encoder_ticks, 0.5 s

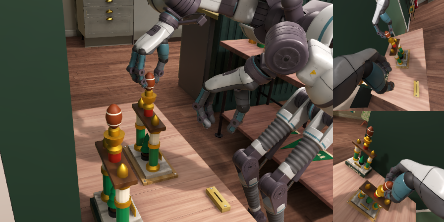R joints 134 25 -91 106 67 -80 75, 736 85 313, 0 0 -100, 99 15 0, 25, tips 20 37 152, 35 84 155, 8 81 154. L joints 85 70 -34 109 100 -80 -21, 656 360 296, 0 0 -100, -57 82 0, 37, tips 21 -29 153, 33 -87 154, 9 -87 155. Torso joints 379. Base. Camera 1096 944 698, -39 -79 -47, -91 41 6
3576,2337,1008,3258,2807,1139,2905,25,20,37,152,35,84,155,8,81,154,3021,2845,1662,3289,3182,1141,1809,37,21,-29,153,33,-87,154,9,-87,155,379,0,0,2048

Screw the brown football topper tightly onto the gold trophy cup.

3588,2288,997,3236,2803,1007,3104,10,27,71,138,32,66,149,8,65,147,3021,2844,1661,3290,3180,1141,1811,38,21,-29,153,33,-86,154,9,-87,155,380,0,0,2048
